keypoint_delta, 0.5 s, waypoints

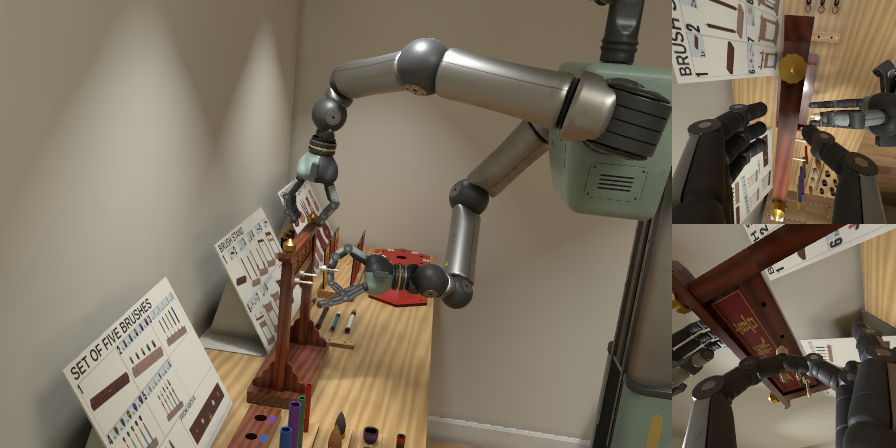R 22 489 1464, -100 -3 -1, -2 94 -35, 0, tips 0 -11 128, 23 78 145, 0 7 130, -23 78 145. L -31 379 1498, -13 99 2, 98 13 -16, 38, tips 0 29 145, 23 -27 147, 0 -27 147, -23 -27 147. Base. Camera 743, 2 25 97, 100 -9 0

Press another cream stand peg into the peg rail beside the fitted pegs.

R497501497501491499500491499t500502499i500504498m500496498r500504498 L500500501505501498496499500t500500500i500500500m500500500r500500500 B500500500
